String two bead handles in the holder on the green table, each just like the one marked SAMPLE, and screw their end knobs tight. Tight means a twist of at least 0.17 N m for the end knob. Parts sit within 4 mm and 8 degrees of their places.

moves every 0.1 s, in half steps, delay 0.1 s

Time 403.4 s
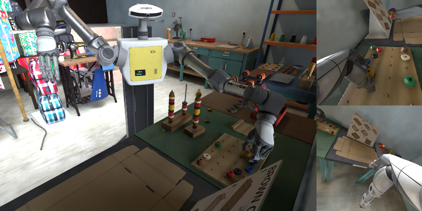C526 R398555433500600500535500406104t509490633i525612635m507613635r489613631e360484535 L587619389464593503509500600013t516470622i518428623m507453580r489457571e587580497

Lt500498499i500502499
Lt500496498i500505498m500500497r500500497
Lt500494498i501506497
Lt500494498i501506498m500500496r500500497
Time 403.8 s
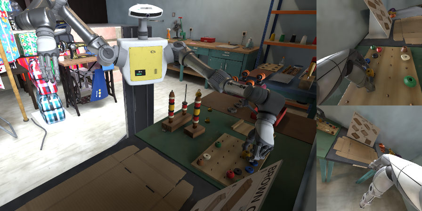C526 R398555433500600500535500406104t509490633i525612635m507613635r489613631e360484535 L587619389464593503509500600012t516469622i518429623m507453578r489457570e587580497

L500486504t500493499i501506498m500500497r500500497
L500470504t500493498m500500497r500500497
L501452507500504500500t500493498m500500497r500500497
L502442514500508500500t500494498m500500497r500500497
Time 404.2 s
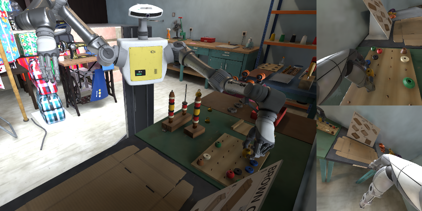C526 R398555433500600500535500406104t509490633i525612635m507613635r489613631e360484535 L587615390464593503509500600011t517468622i518429623m507453574r489457566e588580497

L505430536500510500500
L507422559500512500500t500494499m500500497r500499497
L506424580499514502500
L501432594501516503500t500494499m500500497r500499498e561506558
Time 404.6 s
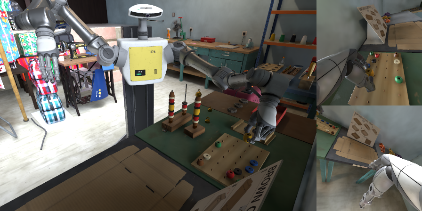C526 R398555433500600500535500406104t509490633i525612635m507613635r489613631e360484535 L588601398466594505516500599011t517468622i518429623m507453571r489456563e594577501

L496440600501518503500
L489442601502518501500t500494498m500499498r500499499
L478444601504516502500
L470444599504516502500t500494498m500498499r499498499
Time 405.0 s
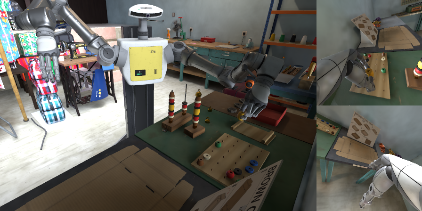C526 R399555433500600500535500406104t509490633i525612635m507613635r489613631e360484535 L586589418467594508527501596011t517468622i518429623m507453568r489455561e606580514

L461446595503518504500t500494498
L452446590503518504500t500494498
L441448585503518504500t500494499
L434448582502516501500t500494499
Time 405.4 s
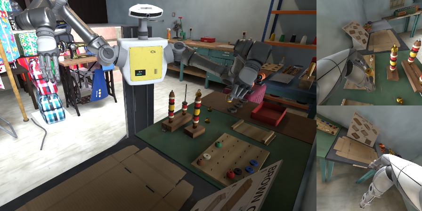C526 R399555433500600500535500406104t509490633i525612635m507613635r489613631e360484535 L578578436467594512538501593012t517468622i518429623m507451568r489453560e613581524

L424450575502516501500t500494499
L416454568504518502500t500494498
L409460561503518504500t500494498
L405466554501516503500t500494498
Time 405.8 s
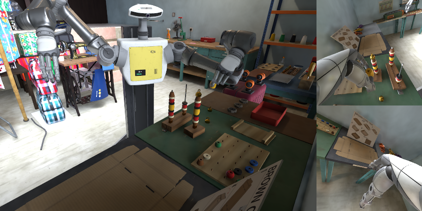C526 R399555433500600500535500406104t509490633i525612635m507613635r489613631e360484535 L562569451469594517548500588012t517468622i518429623m507451568r488453560e615579527

L408482549501514503500t500494498
L417496542501514503500t500494499i501507498
L441508531501510503500t499494499
L464512520502508501500t499494499
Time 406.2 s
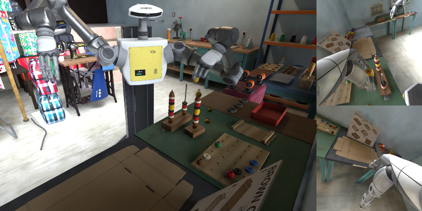C526 R398555433500600500535500406104t509490633i525612635m507613635r489613631e360484535 L544566460471594519556501583012t517468622i518429623m507451568r488453560e613579523

Lt499494498
L496502505t500493498i501506498
Lt499493498
Lt499494498
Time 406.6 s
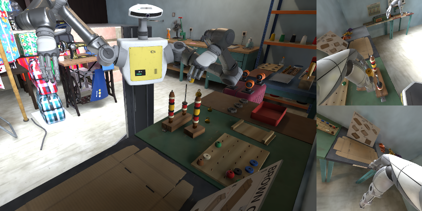C526 R398555433500600500535500406104t509490633i525612635m507613635r489613631e360484535 L541568462471594521558500581012t517469622i518429623m507451568r488453560e612580522

L501498503499500502500t499494498
Lt499494498
Lt499494498
Lt499493498
Lt499493498
L494500508t499494499
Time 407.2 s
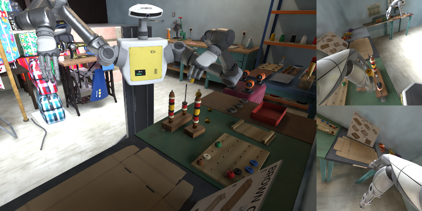C526 R398555433500600500535500406104t509490633i525612635m507613635r489613631e360484535 L541567462471593520558501581012t517469622i518429623m507451568r488453560e612580522

L486500511t499494499
L480504515t499494499
L477508516t499493498
L485512513t499493498
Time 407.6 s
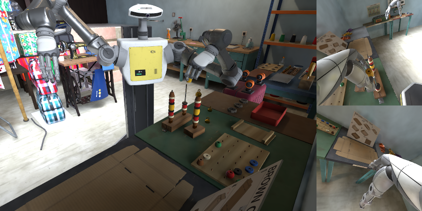C526 R398555433500600500535500406104t509490633i525612635m507613635r489613631e360484535 L539568463471593520558500581012t516469622i518429623m507451568r488453560e611581522

L494512508t499493498
Lt499493498
Lt499493498
Lt499493498
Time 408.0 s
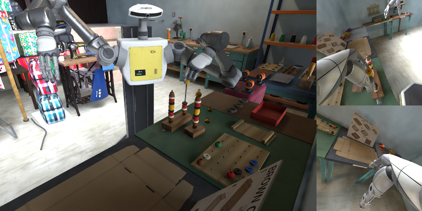C526 R398555433500600500535500406104t509490633i525612635m507613635r489613631e360484535 L536570465471593520558500581012t517469622i518429623m507451568r488453560e611582523

Lt499493498
Lt499494498
Lt499494498
Lt499494498
L502500501t499494498
L502502501t499494499
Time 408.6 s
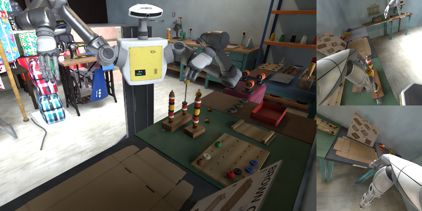C526 R398555433500600500535500406104t509490633i525612635m507613635r489613631e360484535 L537570465471593520558500581012t517469622i518429623m507451568r488453560e611582523

L502506501t499494499
L501510503t499494499
L501516503t499493498
L501526503t499493498e495524506
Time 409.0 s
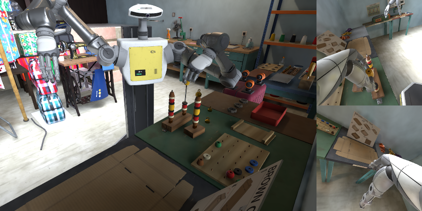C526 R398555433500600500535500406104t509490633i525612635m507613635r489613631e360484535 L537572465471593520558501581012t516469622i518429623m507451568r488453560e611583523

L501548503t499493498e491538514
L501568503t499493498e492550525
L501582503t499493498e493556532
L501582503t499494498e491556533
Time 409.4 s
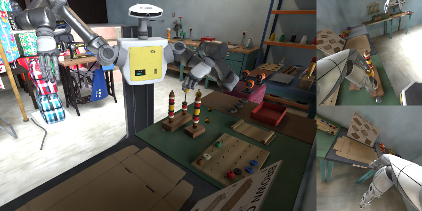C526 R398555433500600500535500406104t509490633i525612635m507613635r489613631e360483535 L537583465471593521558500581012t517469622i518429623m507451568r488453560e610590527

L501564503t499494498
L501542503t499494498
L501520503t498494499
Lt498494499
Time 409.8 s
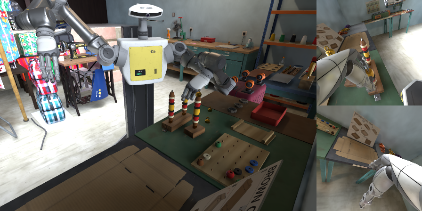C526 R398555433500600500535500406104t509490633i525612635m507613635r489613631e360483535 L537595465470593521558500581012t517469622i518429623m507451568r488453560e609599532

L501498503t498494499
Lt498493498
Lt498493498
L499498502t498493498e525464508
Lt498493498e549428519
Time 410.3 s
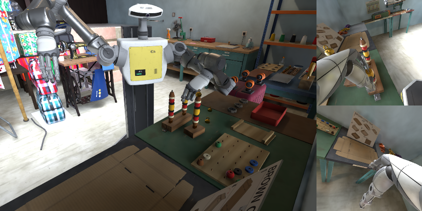C526 R398555433500600500535500406104t509490633i525612635m507613635r489613631e360483535 L537596465471593520558500581012t516469622i518429623m507451568r488453560e609600533

Lt498493498e555406524
Lt498493498e549404523
Lt498493498e541404522
Lt498493498e533402518
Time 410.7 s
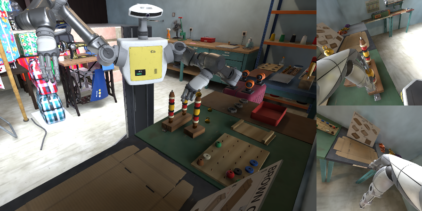C526 R398555433500600500535500406104t509490633i525612635m507613635r489613631e360483535 L537596465471593521558500581012t517469622i518429623m507451568r488453560e619583537

Lt498493498e524408514
Lt498493498
Lt498493498
Lt498493498
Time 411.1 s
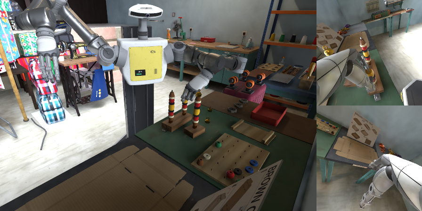C526 R398555433500600500535500406104t509490633i525612635m507613635r489613631e360483535 L537596465471593521558500581012t517469622i518429623m507451568r488453560e624566539

Lt498493498
Lt498493498
Lt499496499i501504499
Lt500499500i500501500
Lt500501500i500499500
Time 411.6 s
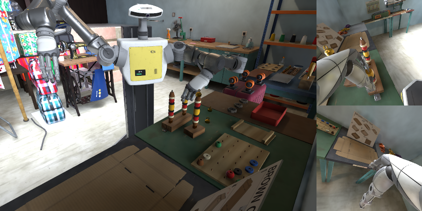C526 R398555433500600500535500406104t509490633i525612635m507613635r489613631e360483535 L537596465471593520558500581012t517469622i518429623m507451568r488453560e624567540

hold
Lt500501500i500499500
Lt500501500
Lt499504500i499496500
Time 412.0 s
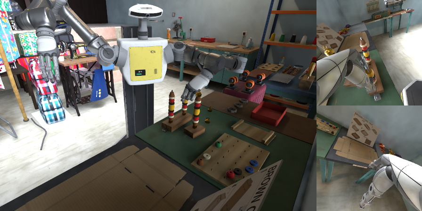C526 R398555433500600500535500406104t509490633i525612635m507613635r489613631e360484535 L537596465471593520558500581015t516470622i518428623m507451568r488453560e624567540

hold
Lt499504500m500501504r500501503
Lm500502507r500501506
L504498500m500502508
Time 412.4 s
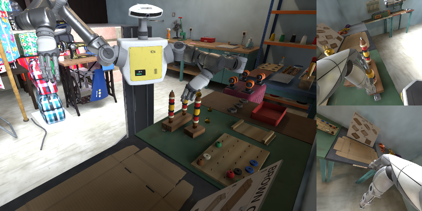C526 R398555433500600500535500406104t509490633i525612635m507613635r489613631e360483535 L537596465471593520558500581020t516474622i517424624m507451568r488454561e624567540

L513498495m500501508r501501506
L521496488r501501505
L526484483501498498500m500499504r501502504e503482499
L527464482499494497500
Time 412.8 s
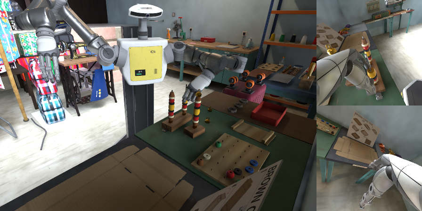C526 R398555433500600500535500406104t509490633i525612635m507613635r489613631e360484535 L539596463471593521558500581021t515475622i517424624m507454578r489455569e624566540

L523436484498490495500r500501501
L519414487497488492500
L519398484497488492500
L519394478497486492500
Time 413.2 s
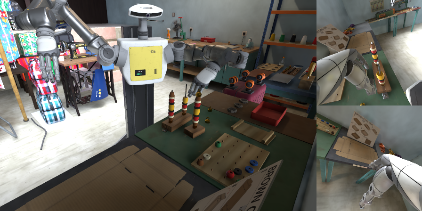C526 R399555433500600500535500406104t509490633i525612635m507613635r489613631e360483535 L544584459472594518553499585021t515475622i517424624m507453580r490457571e624558539

L525394467497484492500
L529406458497486492500
L530436446499488493500
L531468435499488493500
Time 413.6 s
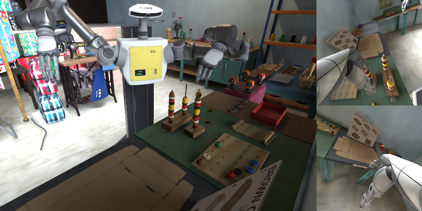C526 R398555433500600500535500406104t509490633i525612635m507613635r489613631e360483535 L549563452476596514544498590021t515475622i517424624m507453580r490457571e622546534

L534506421497486492500
L533534414495486491500
L532552411496484489500e475520455
L532558411496484489500e472522453
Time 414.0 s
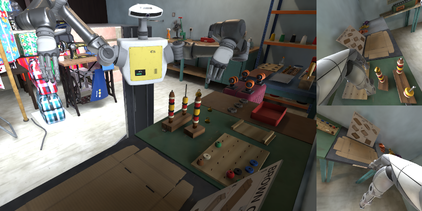C526 R398555433500600500535500406104t509490633i525612635m507613635r489613631e360483535 L556562436480597511535497593021t515475622i517424624m507453580r490457571e617545525

L530560410494484490500e470524452
L530562410494484490500e469528454
L532560411494484490500
L531562413495484491500
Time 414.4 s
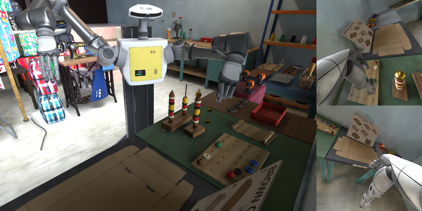C526 R398555433500600500535500406104t509490633i525612635m507613635r489613631e360483535 L562574417485598508525496597021t515475622i517424624m507453580r490457571e611549515

L531564413496484489500
L532562411494484488500
L532562411494484490500
L532562411494484490500
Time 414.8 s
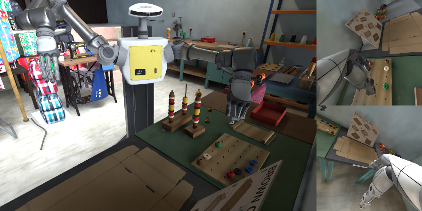C526 R398555433500600500535500406104t509490633i525612635m507613635r489613631e360482535 L569587398490599505514496599021t515475622i517424624m507453580r490457571e602554504

L529564412494484488500
L527566415494484488500
L526568428494486490500
L521562446494488490500
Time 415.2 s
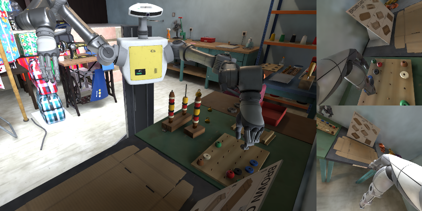C526 R398555433500600500535500406104t509490633i525612635m507613635r489613631e360482535 L575600380495600503503497600021t515475622i517424624m507453580r490457571e585558491

L515548469495490491500
L507530486
L504514495
hold
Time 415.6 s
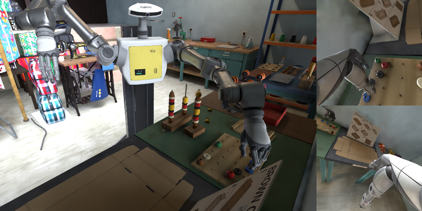C526 R398555433500600500535500406104t509490633i525612635m507613635r489613631e360482535 L578609372499600502496498600021t515475622i517424624m507453580r490457571e570560484

hold
hold
hold
hold
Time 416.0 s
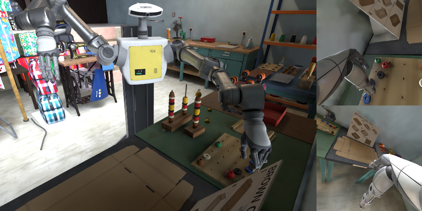C526 R398555433500600500535500406104t509490633i525612635m507613635r489613631e360482535 L579611371500600501496499600021t515475622i517424624m507453580r490457571e568560483

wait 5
L500498509
hold
hold
hold
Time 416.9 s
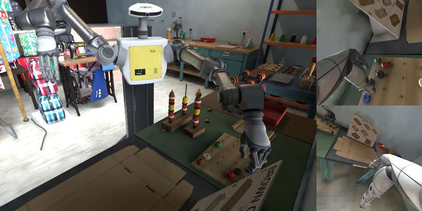C526 R398555433500600500535500406104t509490633i525612635m507613635r489613631e360482535 L578611371500600500496500600021t515475622i517424624m507453580r490457571e570560484

L490502506
L483508507498500499500
L479522507
L479534507497500501500
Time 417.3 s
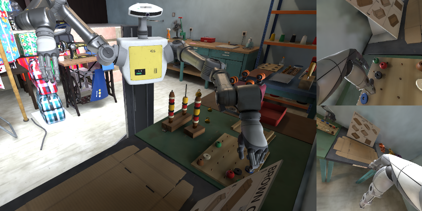C526 R398555433500600500535500406104t509490633i525612635m507613635r489613631e360482535 L576612371501600500496500600021t515475622i517424624m507453580r490457571e571562485

L482540505497500501500
L493536505
L497528505
L500520504
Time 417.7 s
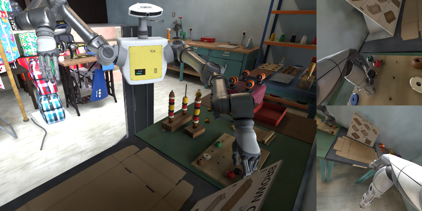C526 R398555433500600500535500406104t509490633i525612635m507613635r489613631e360482535 L573619371500600499496501600021t515475622i517424624m507453580r490457571e572567486

L502510505
L502506505
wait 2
Lt500497500i500503500
Lt501495500i501504500
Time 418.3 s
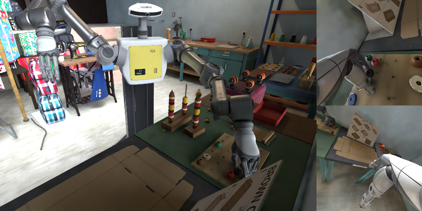C526 R398555433500600500535500406104t509490633i525612635m507613635r489613631e360482535 L573621371500600499496501600021t515475622i517423623m507453580r490457571e571568486

hold
Lt501496501i501504501
Lt500496501i500504501
Lt501496501i500504501
Lt501495500i500505500
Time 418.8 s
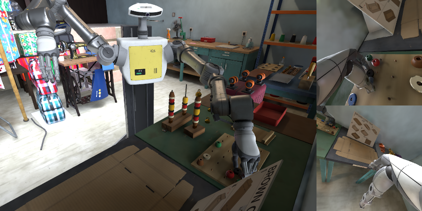C526 R398555433500600500535500406104t509490633i525612635m507613635r489613631e360482535 L573621371500600498496502600014t516471622i518428623m507453580r490457571e571568486

Lt500498499i500502499
L502500505m500500498r500500498
L502486505m500500496
L502476505r500500497
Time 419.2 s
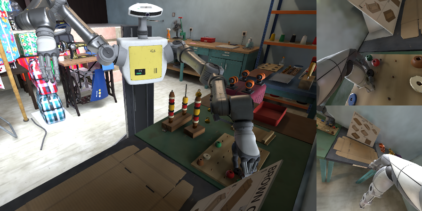C526 R398555433500600500535500406104t509490633i525612635m507613635r489613631e360482535 L573621371500600498496502600013t516469622i518428623m507453580r490457571e571568486

L500472504r500499498
L494476504
L487478498
L477482491
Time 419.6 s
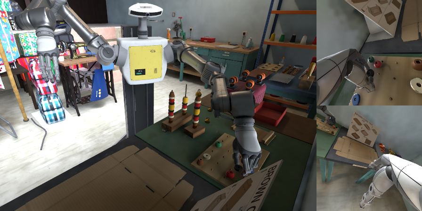C526 R398555433500600500535500406104t509490633i525612635m507613635r489613631e360482535 L573618371500600499496501600013t516469622i518428623m507453576r490456568e572566486

L467486486
L465492485
L470496488
L481502493
